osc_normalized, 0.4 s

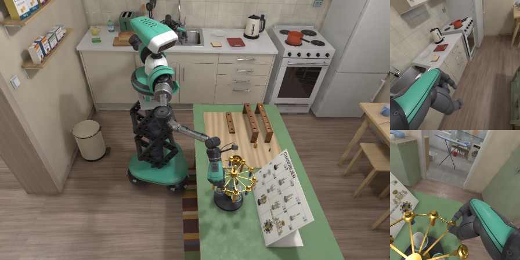R 165 -914 243, 30 -15 -94, -46 -89 -1, 1, tips 15 36 124, 16 59 125, 7 45 63, -10 43 56, -22 42 51. L 327 404 380, 13 -23 -97, -87 -50 0, 16, tips 15 -25 124, 15 -69 126, 6 -43 74, -10 -40 66, -22 -39 59. Base. Camera -218 -1558 1278, 24 69 -68, 95 -29 4

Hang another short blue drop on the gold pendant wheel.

[-0.001, 0.007, -0.023, 0.000, 0.000, 0.000, 0.99, 0.000, 0.000, 0.000, 0.000, 0.000, 0.000, 0.000, 0.000, 0.000, 0.000, 0.000, 0.000, 0.000, 0.000, 0.000, 0.000, 0.000, 0.000, 0.000, 0.000, 0.000, 0.66, 0.000, 0.000, 0.000, 0.000, 0.000, 0.000, 0.000, 0.000, 0.000, 0.000, 0.000, 0.000, 0.000, 0.000, 0.000, 0.000, 0.000, 0.000]
